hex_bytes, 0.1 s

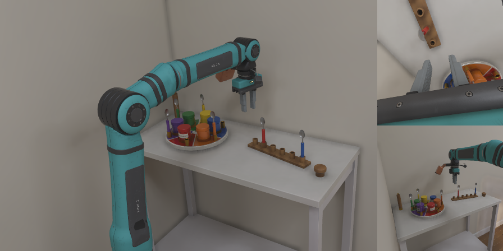R 159 650 1513, 0 100 0, -83 0 -56, 32. Base. Camera 1690, -5 42 91, 99 11 0

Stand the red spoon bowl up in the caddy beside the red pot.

8A07A481B8028007B1B4A800800800
